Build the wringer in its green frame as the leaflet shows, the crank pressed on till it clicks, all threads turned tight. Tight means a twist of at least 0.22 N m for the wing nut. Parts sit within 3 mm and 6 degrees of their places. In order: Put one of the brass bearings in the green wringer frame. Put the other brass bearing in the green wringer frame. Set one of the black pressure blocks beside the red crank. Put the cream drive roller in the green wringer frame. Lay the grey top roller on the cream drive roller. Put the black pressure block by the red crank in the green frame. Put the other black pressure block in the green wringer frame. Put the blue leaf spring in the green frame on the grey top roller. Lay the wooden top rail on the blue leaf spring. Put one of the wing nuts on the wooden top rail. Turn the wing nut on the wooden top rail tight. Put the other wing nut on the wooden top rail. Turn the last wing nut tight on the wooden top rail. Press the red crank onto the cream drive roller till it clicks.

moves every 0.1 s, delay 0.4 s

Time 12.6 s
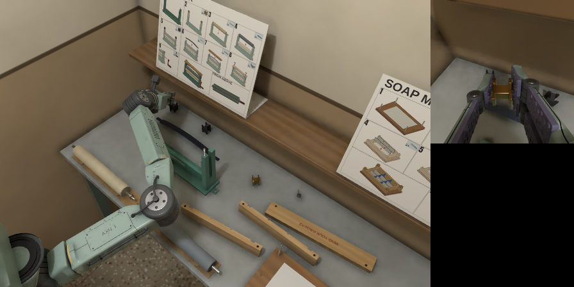C548 R448727512528557578594502465025e459709380

R474479480499513499500e486488513
R476488480498512500500e489497514
R481497484499509500500
R487502488499506500500
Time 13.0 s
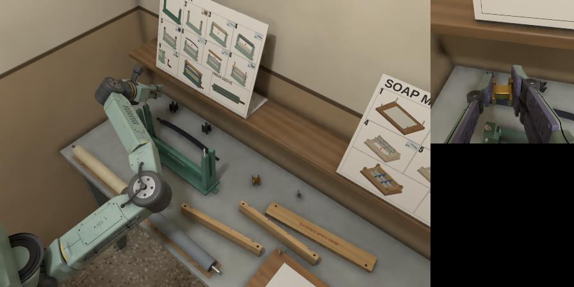C548 R439712504543557571585501447025e454696382

R493503494499504500500
hold
R499501500500500500500
R500500500
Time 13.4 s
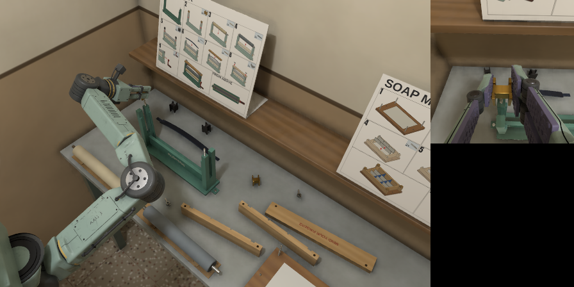C548 R430707497553557563576500436025e449692386

R500501500
R500506500
R499513499
R499518499
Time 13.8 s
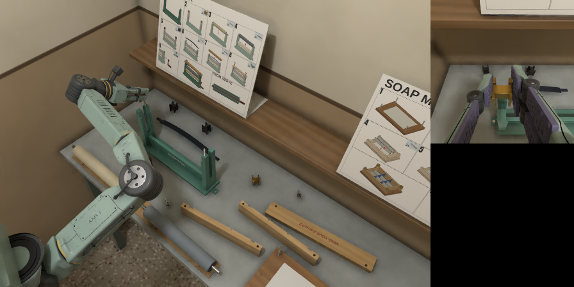C548 R429708496554557561575500434025e448691387

R499521499
R500518499
R500515500
R500518500
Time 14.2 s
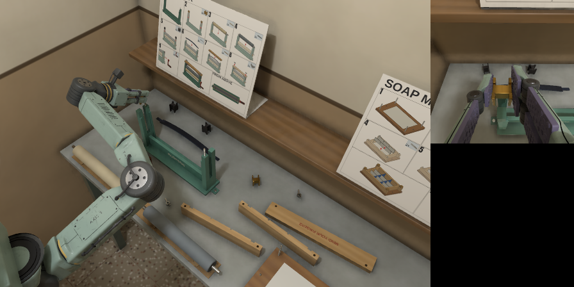C548 R428712496554557562575500434025e449692387

R500525500
R500532500
R500539500
R500542500
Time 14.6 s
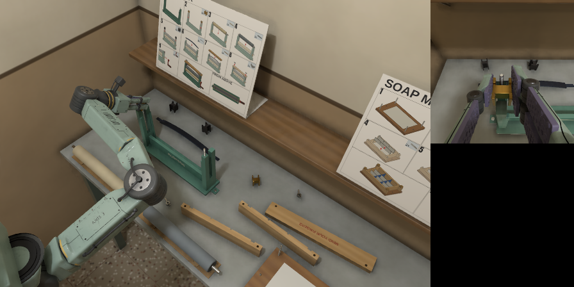C548 R428719496554557561575500434025e450696387

R500541500
R500540500
R500536500
R500526500
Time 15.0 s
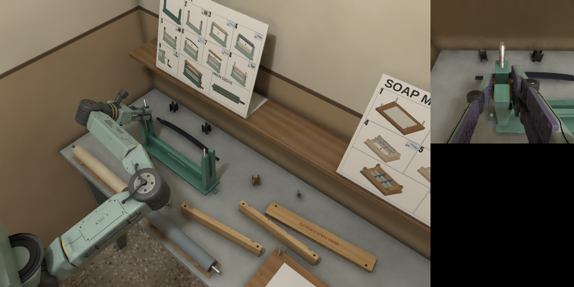C548 R428734496555557561575500434025e452702388

R500516500
R500507500
hold
hold
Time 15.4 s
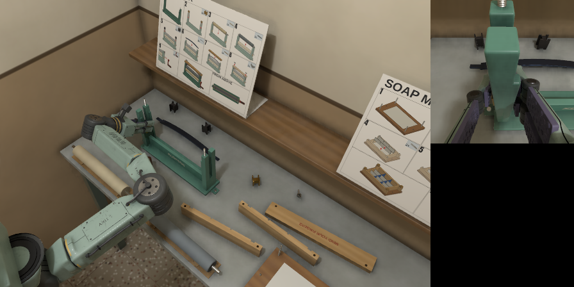C548 R428749495555557561574499433025e453710389

R500499500500500500517
hold
R500500500
hold
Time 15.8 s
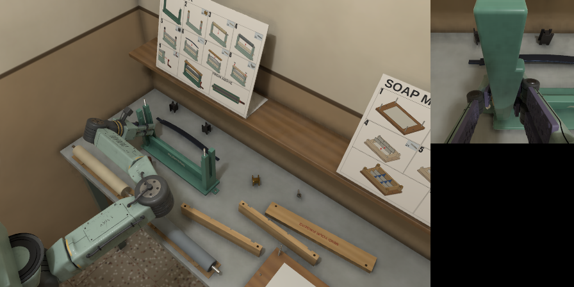C548 R428752496554557562575500434025e454712389

hold
hold
hold
hold
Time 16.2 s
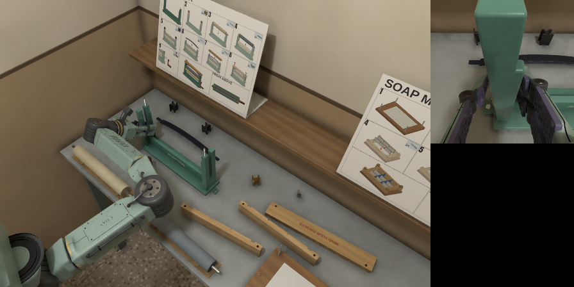C548 R428752496554557562575500434042e454712389

R495498494500500500508
R490496488
R485494482
R482493478
R488490474500498500500
R501487474499497500500
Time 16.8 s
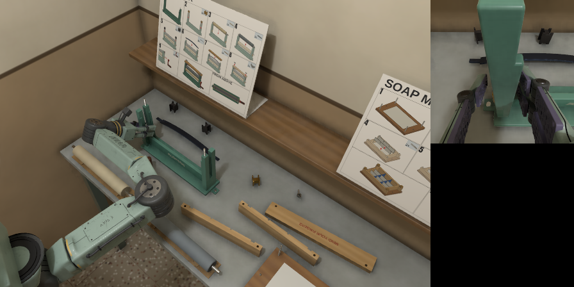C548 R427752494554557562575500434044e454712389

R517486478499495501500
R529486483499493501500
R538486485499493500500
R543484485499492500500
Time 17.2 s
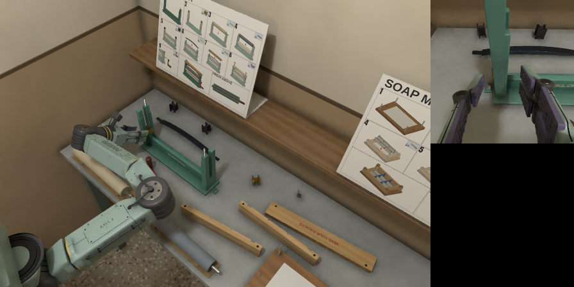C548 R421748484553557563577500436050e455710386

R545483486499491501500e516497445
R548482486499491501500
R549482486499491500500
R549482487499491500500
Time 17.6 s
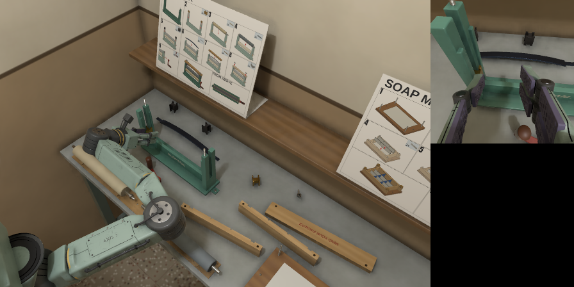C548 R434742476546558567582500443050e464708369

R549481487500492501500
R548482488500492501500
R549484487499491501500
R549485486499491500500
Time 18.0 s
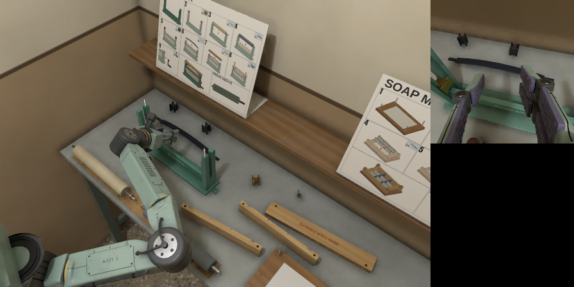C548 R455734470536560571589499455050e469708347

R543489486500492500500
R539493487500493501500
R539497486500494501500
R542499483500494501500
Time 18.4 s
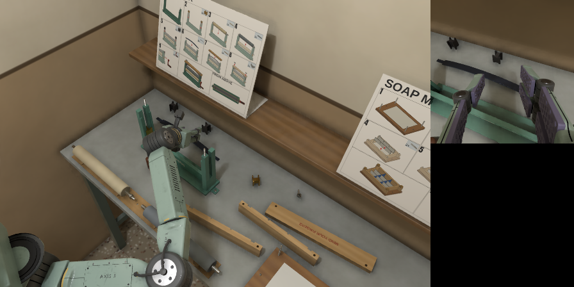C548 R476727465526561575594501467050e470709333

R541504482500493500500
R538508482501493500500
R535514481501494500500
R532518480501494500500
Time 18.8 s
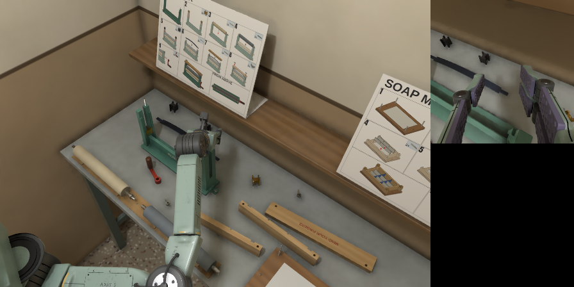C548 R493724459517562577597502477050e470714327

R531523478501494499500
R533530475501493499500
R532534475501493499500
R530536475501493499500
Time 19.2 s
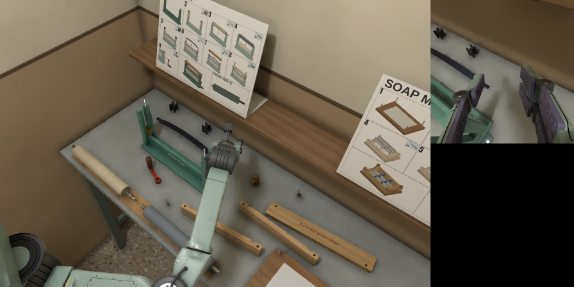C548 R509728451509561579599503486050e470721325

R529537474502494499500
R526534476502494499500
R520527482501495499500
R513517489500497499500
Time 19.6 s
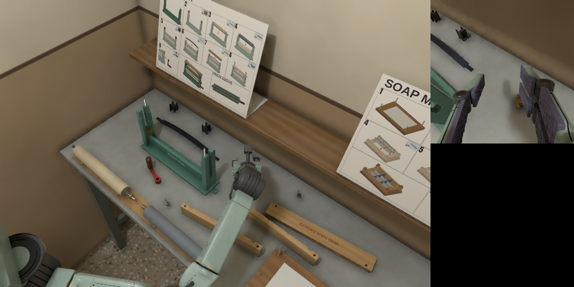C548 R522741440501559580600502497050e469732323

R506507495
hold
hold
R500500500
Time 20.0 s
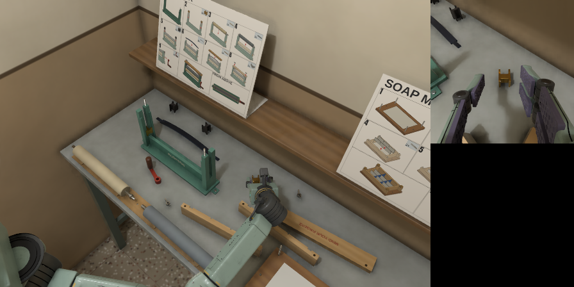C548 R532754431495557582600501505050e468740323

R500501501500500500490
R500505507
R499511514500499500500
R499518521
R499521525500498499500
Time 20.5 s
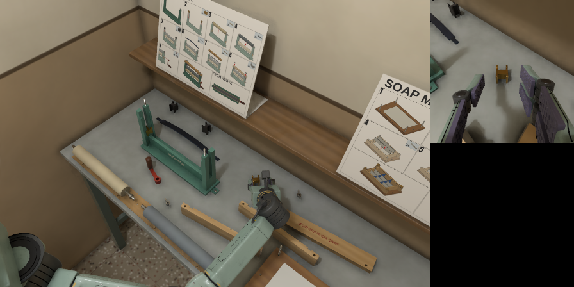C548 R533755430495558582600500506050e468740324

R499520525
R498518522
R498514516
R499510511
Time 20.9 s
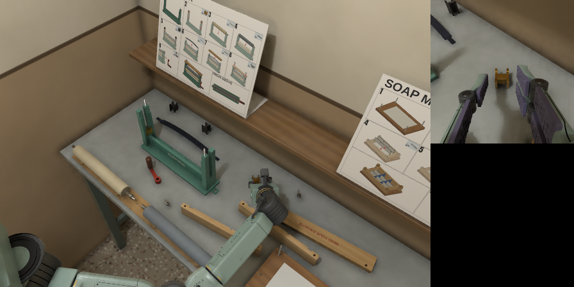C548 R533761437494558582600500507040e469742328

R500505506
R500502502
hold
hold
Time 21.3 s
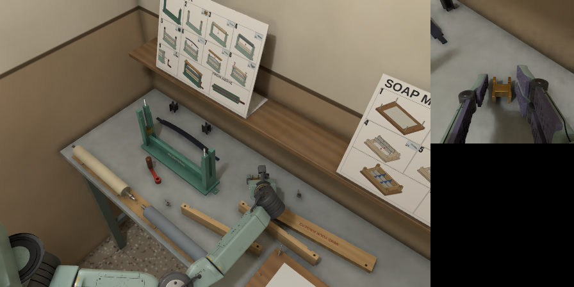C548 R532768445493558582600500508040e468744336

R500500500500500500460
hold
hold
hold
hold
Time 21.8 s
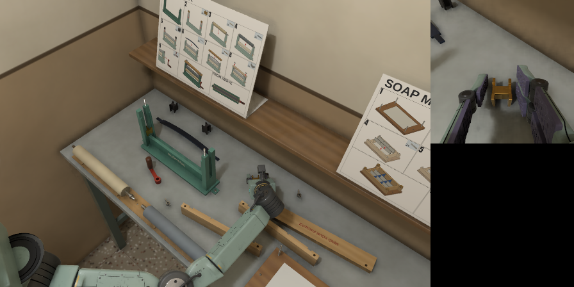C548 R532769446494558582600499508040e468744337

hold
hold
hold
hold
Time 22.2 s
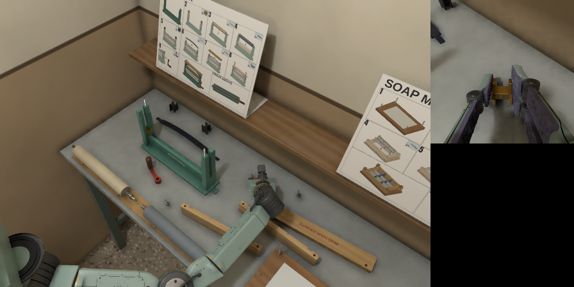C548 R532769446494558582600500508025e468744337

hold
R500487500
R498473500500502500500
R489461498500507500500
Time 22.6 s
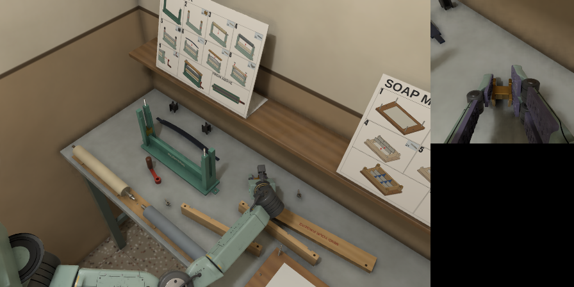C548 R532769446494558581600500508025e468744337

R478456497500513500500
R471453496500517501500
R468453497500518501500e498474464
R467455497501518501500e498470472
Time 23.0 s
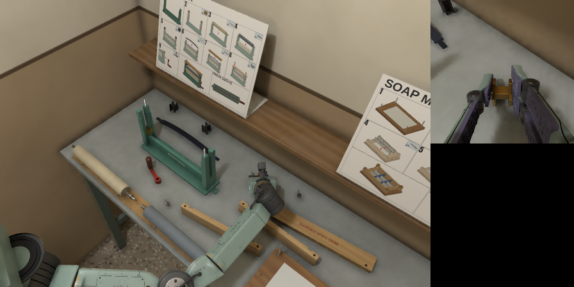C548 R532763446495558582600500507025e469742336

R467454497501519501500e498462478
R467455496500518501500e497459485
R468456496500518501500
R470461497501517501500
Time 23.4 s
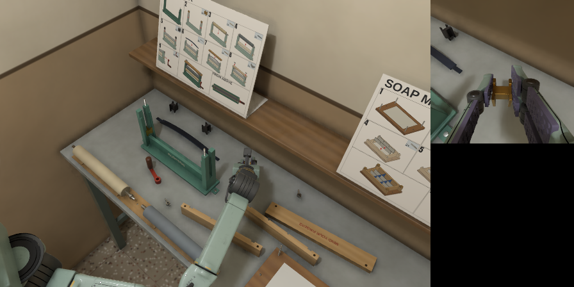C548 R521744445513558580599499484025e469733321

R473467497500515501500
R471469497500514500500
R470471497500514500500
R476479497500511501500
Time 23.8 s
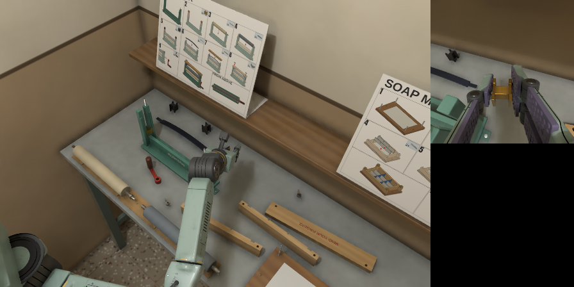C548 R507725443535557574591500458025e467717313

R485488498500507501500
R492495499
R497498500500501500500
hold
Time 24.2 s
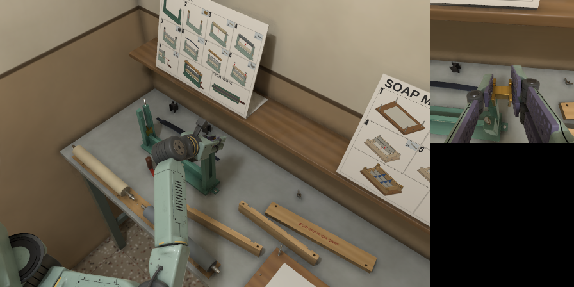C548 R495712442550557565579500439025e465702315

hold
R501506500
R501513500
R500519500499501500500
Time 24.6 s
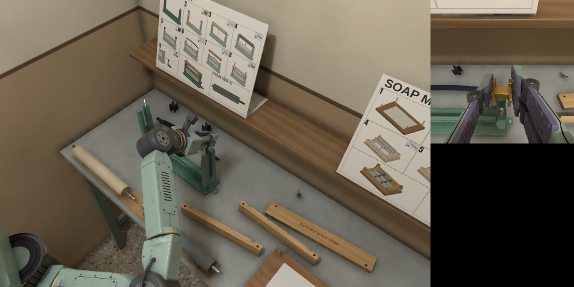C548 R490708441554557562575501434025e464697316

R500521500
R500518501
R500515500
R500517500
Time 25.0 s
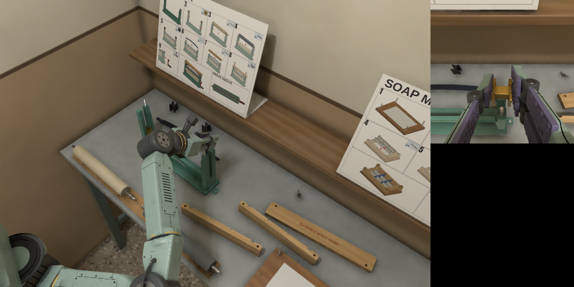C548 R491711441554557562575500434025e465699316

R500524500
R500533500
R501540500
R501542500
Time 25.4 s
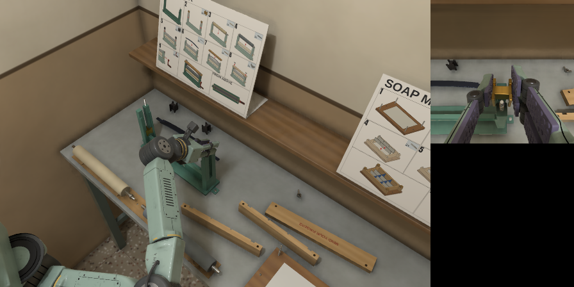C548 R491719441554558561574500433025e465702316

R500541500
R501542500
R501537500e502520499
R501527499e500512499
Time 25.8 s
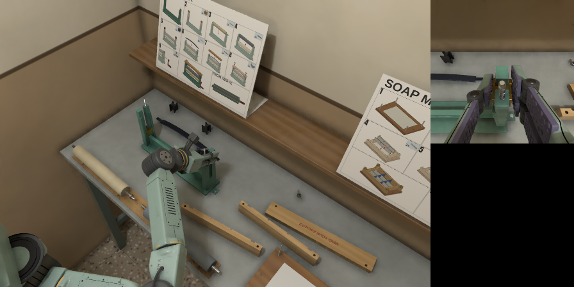C548 R490732441554558561575500433025e467709315

R501517499
R501510500
hold
hold
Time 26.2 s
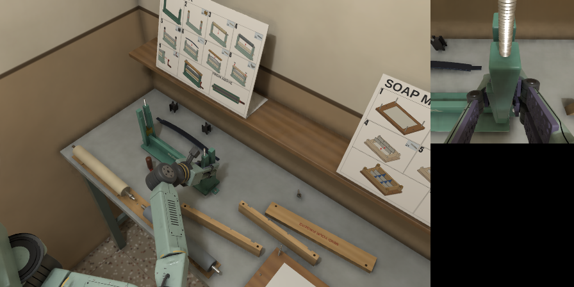C548 R490748442555558560574499433025e468718315

hold
R501500499500500500517
hold
R501500500
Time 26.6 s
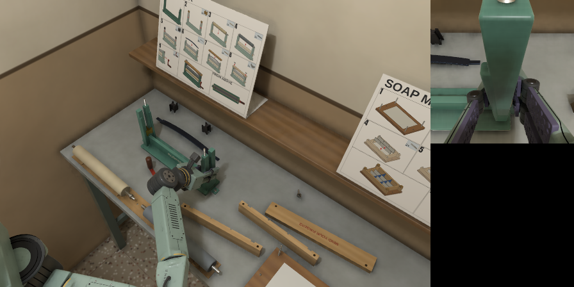C548 R490752442554558561575500434025e468721314

hold
hold
hold
hold
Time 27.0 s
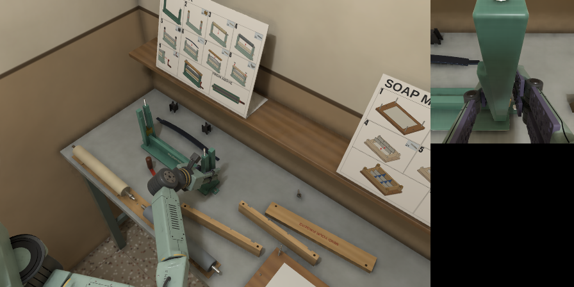C548 R491752441554558561575500434035e468721314

hold
R495498494500500500508
R489496487
R483494481
R478493479
R474494484499501501500
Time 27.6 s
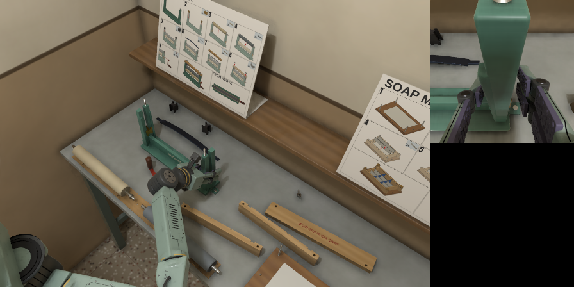C548 R490752441554558561575500434042e468721314

R470496495e501491503
R471499512498501502500e507490523
R475502527498501502500e510490541
R482504540497501502500
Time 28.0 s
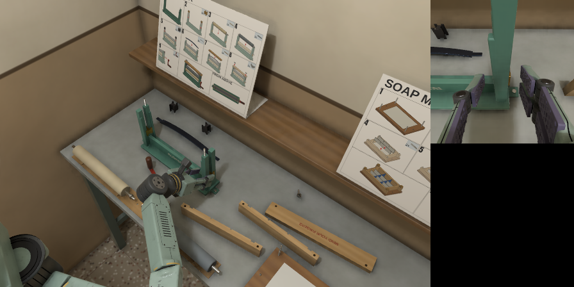C548 R483750433554558561575500433050e466720308

R489503548497500502500
R497503553497500503500
R503503555498500503500
R506503556498500502500
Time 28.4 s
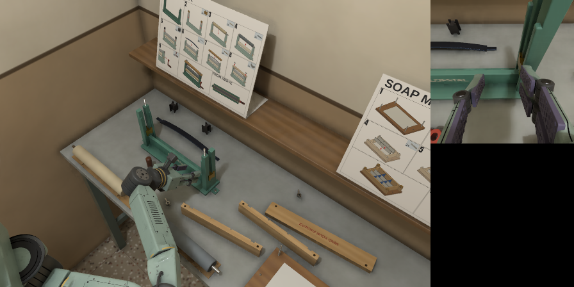C548 R471749440554560559574500432050e468716316

R508503557498500502500
R508502555498499502500
R508502555498499502500
R509503555498500502500
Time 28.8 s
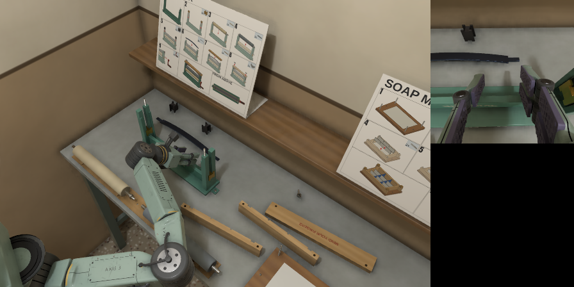C548 R471751463552565556573500432050e470715340

R509503553498500502500
R507502540
R504501524500499501500
R503500511
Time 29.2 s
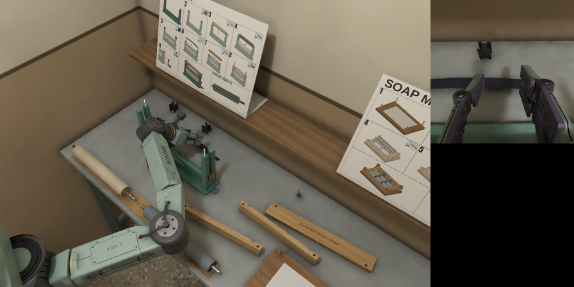C548 R474752486549569553574500432050e466715363

hold
hold
hold
hold
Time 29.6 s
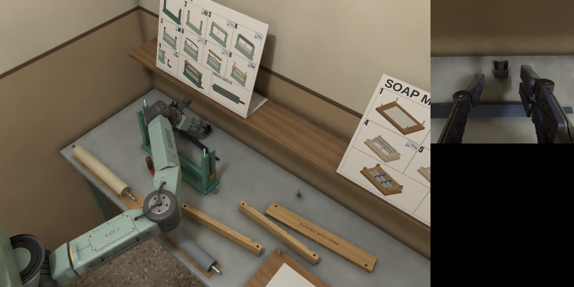C548 R476753501547571552574500433050e460716380

R504507504500500499494
R508514509500501499500
R511522514
R513525516
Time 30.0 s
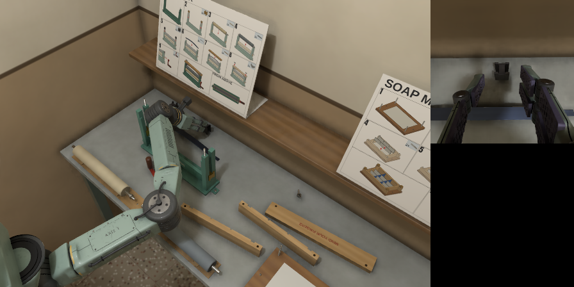C548 R477753502547571552574500433050e460716380

R514525515
R512522513
R509515509
R506511506
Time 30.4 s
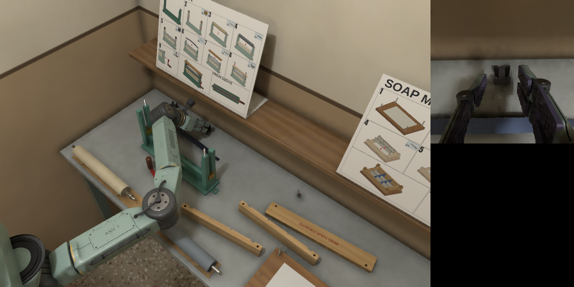C548 R480759506548571552573500432044e458719383

R503506504
R501502502
hold
R500499499500501500500
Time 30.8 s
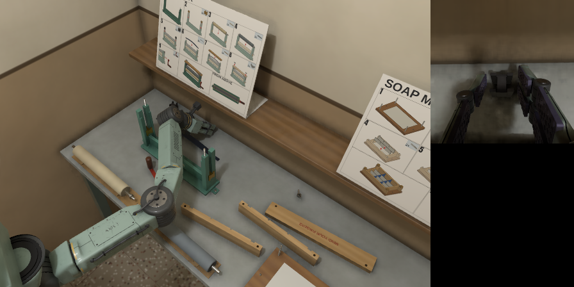C548 R485768511548571552573500432044e455724388

R500500500
hold
R500500500500500500481
hold
